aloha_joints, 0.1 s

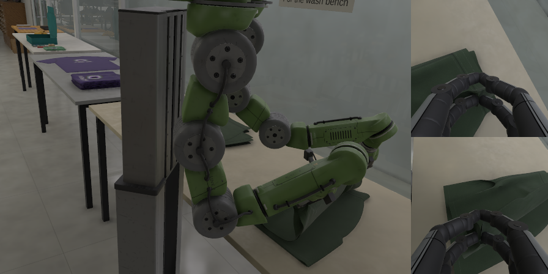R joints -17 -12 15 117 165 150 120, 304 45 949, -23 62 -75, 83 53 19, 0, tips 18 -4 146, 18 5 147, -18 8 145, -18 -8 145. L joints 3 -5 46 64 97 129 -35, 495 367 914, -5 58 -81, 92 34 19, 0, tips 18 4 147, 18 -5 147, -18 -8 145, -18 7 144. Torso joints 764. Base. Camera 185 -854 1459, -17 91 -38, 98 21 6
[0.056, -0.091, 0.796, 1.123, 1.699, 2.245, -0.604, 0.00, 0.018, 0.004, 0.147, 0.018, -0.005, 0.147, -0.018, -0.008, 0.145, -0.018, 0.007, 0.144, -0.297, -0.213, 0.259, 2.040, 2.874, 2.611, 2.101, 0.00, 0.018, -0.004, 0.146, 0.018, 0.005, 0.147, -0.018, 0.008, 0.145, -0.018, -0.008, 0.145, 0.764, 0.000, 0.000, 0.000]

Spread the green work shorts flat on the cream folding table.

[0.094, -0.150, 0.830, 1.196, 1.737, 2.238, -0.631, 0.00, 0.018, -0.030, 0.122, 0.018, 0.042, 0.107, -0.018, 0.035, 0.112, -0.018, -0.034, 0.113, -0.365, -0.252, 0.275, 2.142, 2.877, 2.554, 2.223, 0.00, 0.018, 0.030, 0.122, 0.018, -0.041, 0.107, -0.018, -0.035, 0.112, -0.018, 0.034, 0.112, 0.764, 0.000, 0.000, 0.000]
